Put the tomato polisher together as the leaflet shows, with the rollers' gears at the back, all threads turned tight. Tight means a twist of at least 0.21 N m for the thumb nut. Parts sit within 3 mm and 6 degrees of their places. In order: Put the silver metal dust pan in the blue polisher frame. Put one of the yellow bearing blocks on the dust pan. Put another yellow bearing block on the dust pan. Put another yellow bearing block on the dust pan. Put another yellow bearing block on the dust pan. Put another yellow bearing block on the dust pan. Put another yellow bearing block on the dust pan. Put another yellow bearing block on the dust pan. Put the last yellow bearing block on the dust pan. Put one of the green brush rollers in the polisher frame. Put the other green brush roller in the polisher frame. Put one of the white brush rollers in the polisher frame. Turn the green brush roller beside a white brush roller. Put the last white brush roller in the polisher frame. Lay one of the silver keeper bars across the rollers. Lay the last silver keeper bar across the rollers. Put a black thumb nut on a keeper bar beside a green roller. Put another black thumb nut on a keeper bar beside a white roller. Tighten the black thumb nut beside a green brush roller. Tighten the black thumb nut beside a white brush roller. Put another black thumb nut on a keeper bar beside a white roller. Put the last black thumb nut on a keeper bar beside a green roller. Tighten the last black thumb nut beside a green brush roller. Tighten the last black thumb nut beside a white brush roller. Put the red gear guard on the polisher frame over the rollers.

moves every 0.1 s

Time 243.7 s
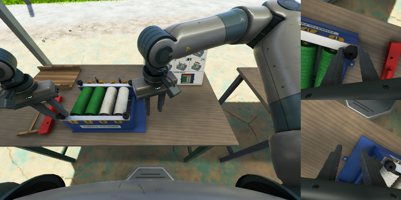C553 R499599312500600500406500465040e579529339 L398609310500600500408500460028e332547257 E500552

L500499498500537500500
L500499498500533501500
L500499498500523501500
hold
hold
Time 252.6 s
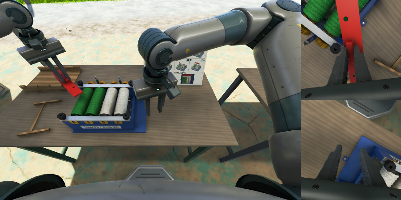C553 R499600311500600500406500465040e579529339 L394592354500600500439500421013e344539287 E500552

L569464533500466500500
L571472533500466500500e548477556
L571484534501465500500e551479553
L569500532501467500500
L557524527501472500500
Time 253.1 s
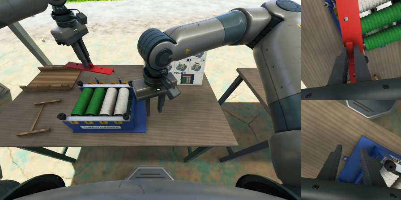C553 R499600311500600500406500465040e579529339 L421583368500600499482499402013e362530309 E500552

L542545519501479500500
L524553511
L511549504501494499500e506522509
L504535500e501518504
L502522499e500512502
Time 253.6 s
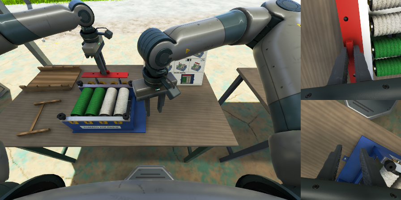C553 R499600311500600500406500465040e579529338 L432601374500600500501500400013e369537317 E500552

L501510498e501507502
L501504499e502503502
hold
L501499499
hold
hold
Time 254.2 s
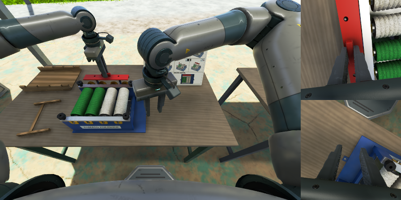C553 R499600311500600500406500465040e579529339 L432604374500600500501500400013e369538317 E500552

L501499499
L500500500
L500503500
L501507499
L501511499
L501513498
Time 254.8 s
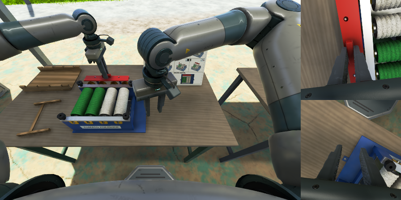C553 R499600311500600500406500465040e579529339 L432606374500600500501500400013e369539317 E500552

hold
L501505499
L501501499500500500500
hold
hold
L501501499500500500523
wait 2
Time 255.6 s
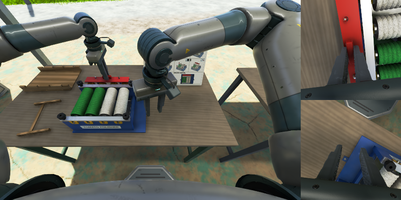C553 R499600311500600500406500465040e579529339 L432608374500600500501500400013e368541317 E500552

hold
hold
L501499499
L501496499
L501490498
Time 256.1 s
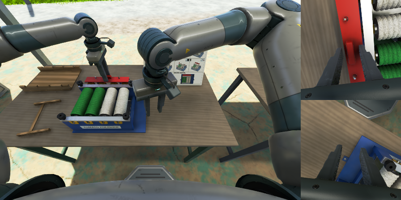C553 R499600311500600500406500465040e579529339 L432608374500600500501500400036e368541317 E500552

L499481497500499500500
L492469489500497500500
L483459479500495500500
L471460467500492500500e473481472
L462466457500489500500
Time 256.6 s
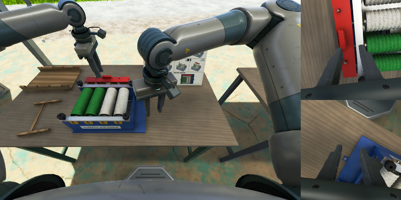C553 R499600311500600500406500465040e579529338 L426596367500600501507501400036e364536312 E500552

L457474451500487500500
L455479448499486500500
L455483448499486500500
L456487450499487501500
L464491458499489501500
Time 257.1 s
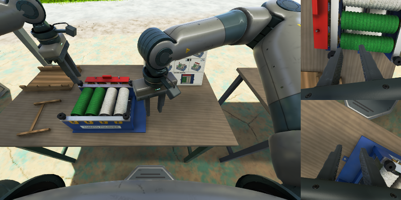C553 R499599311500600500406500465040e579529339 L408588347500600501526501403036e347534292 E500552

L474495469499492501500
L485497481
L494499491499498500500
L499499496
hold
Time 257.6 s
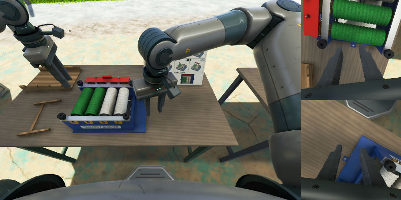C553 R499599311500600500406500465040e579529339 L403588341500600500531500405036e342536284 E500552

hold
hold
hold
hold
hold
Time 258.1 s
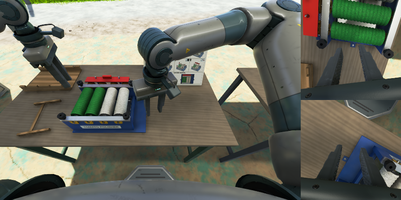C553 R499599311500600500406500465040e579529339 L403588341500600500531500405036e342536284 E500552

hold
hold
hold
hold
hold
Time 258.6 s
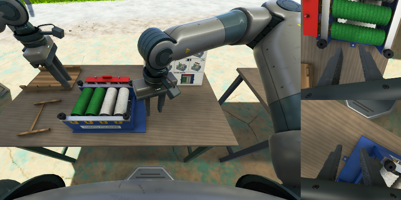C553 R499599311500600500406500465040e579529339 L403588341500600500531500405036e342536284 E500552

done
